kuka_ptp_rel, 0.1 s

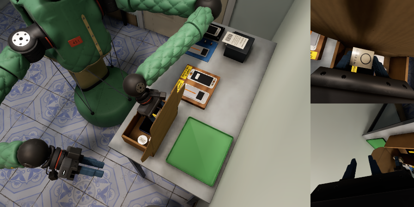R joints 76 68 -56 115 85 -49 -38, 805 -309 235, 69 56 -46, -69 33 -65, 36. L joints 100 28 -91 113 -111 97 102, 755 6 97, 49 18 -85, 34 -94 0, 61. Torso joints 458. Base. Camera 1064 -232 996, -37 26 -89, 66 75 -6

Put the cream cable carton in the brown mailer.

L: PTP_REL {A1 -0.93, A2 0.07, A3 -0.70, A4 0.17, A5 -1.59, A6 -0.67, A7 0.48}
L: GRIP(58.7)
